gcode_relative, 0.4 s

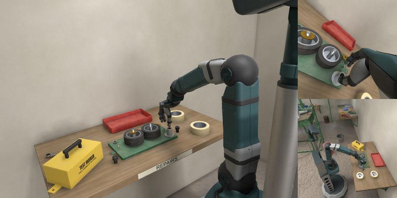R 461 -235 944, 0 0 -100, 85 -53 0, 45, tips 15 17 124, 24 77 125, 7 77 126. Base. Camera -68 630 1434, 55 -76 -34, -82 -56 -7

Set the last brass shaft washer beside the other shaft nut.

G91 G1 X52.7 Y63.5 Z23.5 A-0.1 B0.0 C9.8 S45.3
